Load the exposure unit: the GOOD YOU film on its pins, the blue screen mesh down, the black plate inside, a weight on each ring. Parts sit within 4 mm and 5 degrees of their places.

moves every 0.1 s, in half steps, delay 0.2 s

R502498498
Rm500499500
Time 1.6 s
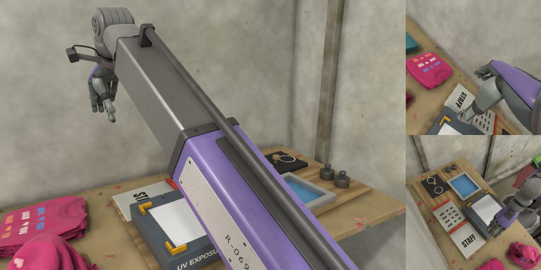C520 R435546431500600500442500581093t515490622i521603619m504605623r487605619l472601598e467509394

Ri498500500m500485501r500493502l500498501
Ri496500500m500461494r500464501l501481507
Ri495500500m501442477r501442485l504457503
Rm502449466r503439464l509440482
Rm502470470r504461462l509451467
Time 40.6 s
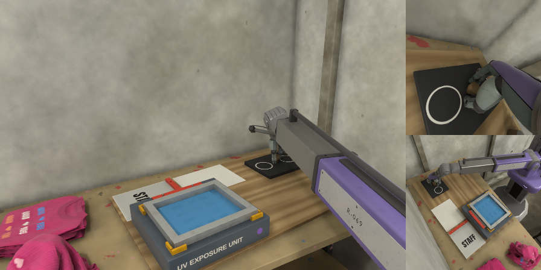C520 R566623522500600500542500591034t515523622i524572623m507572623r492531578l482532571e562575470

Rt500504500i500495500m500496500
Rt500504500i500495500m500496500
Rt500504500i500495499m500496500
Rt500504500i500499500m500495500
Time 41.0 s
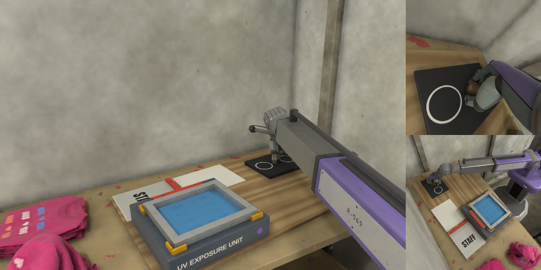C520 R566623522500600500542500591024t515527622i524565623m506566623r492531578l482532571e562575470

Rt500504500i500501500m500495500
Rt500501500i499500500m500499500
Rt501508497i499494499m500497498r500500498l501500499
Rt502516494i499489497m499493496r500499496l502499496
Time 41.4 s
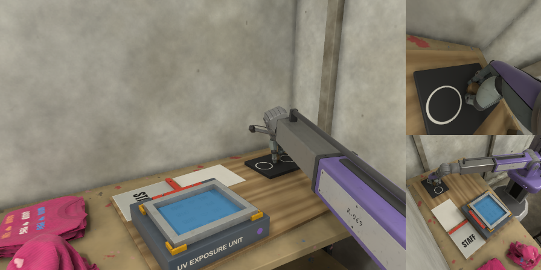C520 R566623522500600500542500591018t515530622i524565623m507562623r492531578l482532571e562575470

Rt502522491i498487497m499489495
Rr500499496l502499496
R500494498t501517494i498490498m500492497r500499496l502499496
R500486498r500499496l501499496
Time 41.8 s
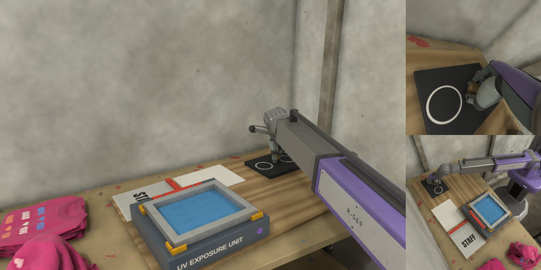C520 R566623522500600500542500591014t515532621i523562623m506560622r492530575l483531567e562575470

R499472496t501515495i499492498m500494498r500499496l501499496
R495456491t502518494i499491498m499493497r500499496l501500497
R485440478t503520492i499490497m499491496r500499496l501500497
R472434457t503521492i498489497r500499496
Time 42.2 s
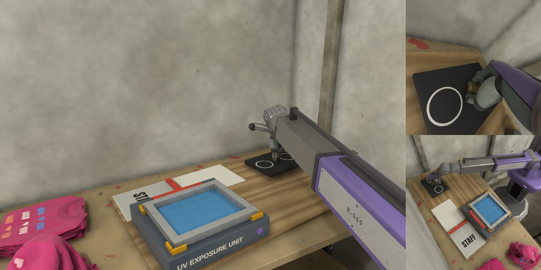C520 R566620522500600500542500591014t514532621i523562623m506560622r492529571l484530562e562573470

R458438439i498489497r500499496l500500498
R446446425r500500496
R441454419
R440462416r500500497l500501499
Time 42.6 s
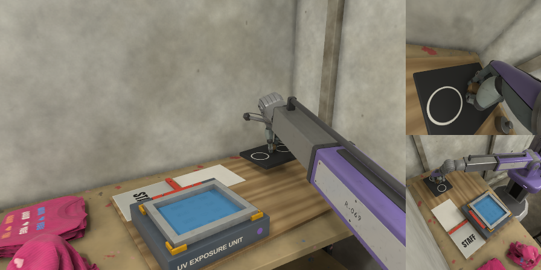C520 R559607512500600500542500591014t515532621i523562623m506560622r492528567l484530558e557563462

R440470416
R438476414
R436478412498498500500t503520492r499501498
R436482412
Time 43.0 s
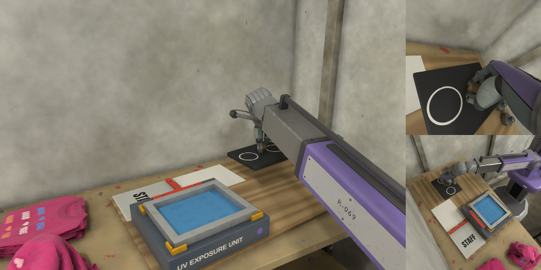C520 R546600494500600501542499591014t515532621i523562623m506560622r492528565l483531557e546557446

R436484412
R438486412
R436488412
R436488414
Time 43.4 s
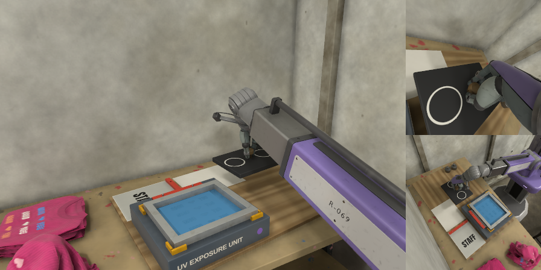C520 R531597476500600500541499591014t515532621i523562623m506560622r492529564l483531556e535554429

R436488412500498502500
R436490412
R438492412
R436494412
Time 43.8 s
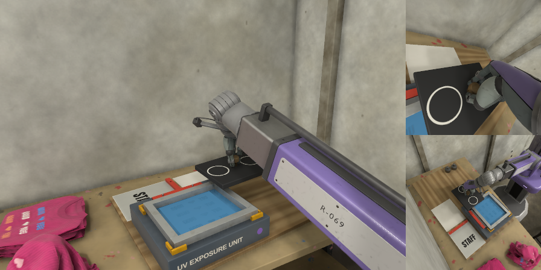C520 R517595457500600501540499592014t515532621i523562623m506560622r492529564l483531556e524553412

R436496412
R436498414
R439502418498498500500
R448506430
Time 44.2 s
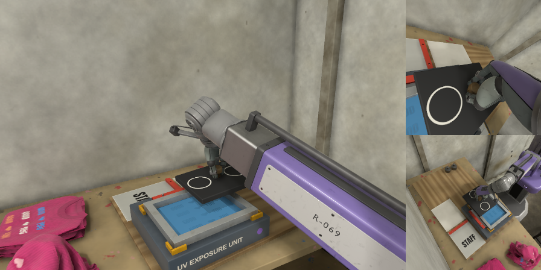C520 R503595438500600501540499592014t515532621i523562623m506560622r492529564l483531556e514553396

R460512443
R473518462498500502500
R485514480
R495506493
